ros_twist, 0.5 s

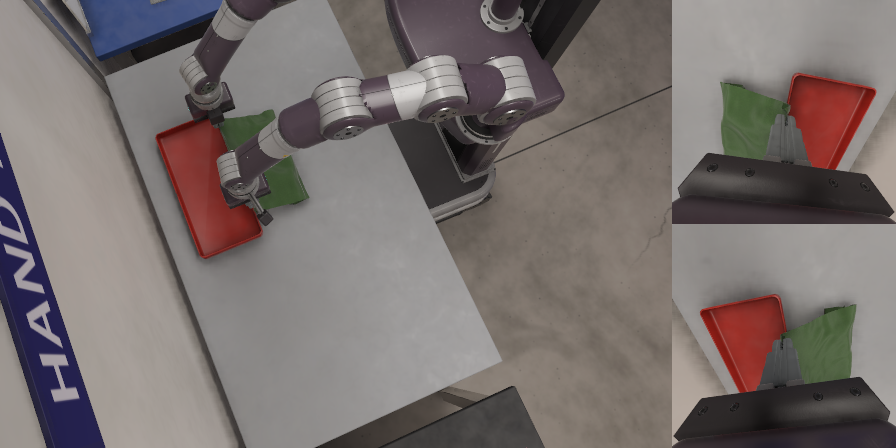R 580 -95 116, 6 0 -100, -100 -1 -6, 2. L 572 117 112, 1 0 -100, 100 1 1, 2. Base. Camera 514 528 1462, -7 -21 -98, -93 38 -1

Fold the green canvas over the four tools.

right_twist: {linear: {x: 0.055, y: -0.001, z: -0.094}, angular: {x: 0.01, y: -0.26, z: 0.00}}
right_gripper: {position: 0.000}
left_twist: {linear: {x: 0.053, y: -0.001, z: -0.091}, angular: {x: 0.00, y: -0.24, z: 0.00}}
left_gripper: {position: 0.000}
cmd_vel: {linear: {x: 0.000, y: 0.000}, angular: {z: 0.000}}
